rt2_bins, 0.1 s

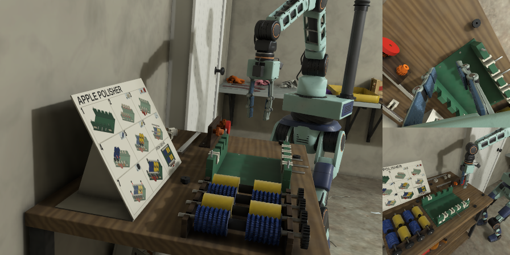R 602 7 163, 0 0 -100, -2 100 0, 50. Base. Camera 1787 553 400, -80 -56 -23, -58 81 7

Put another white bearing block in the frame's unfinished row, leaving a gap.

0 128 128 128 128 128 128 163 132 118 131
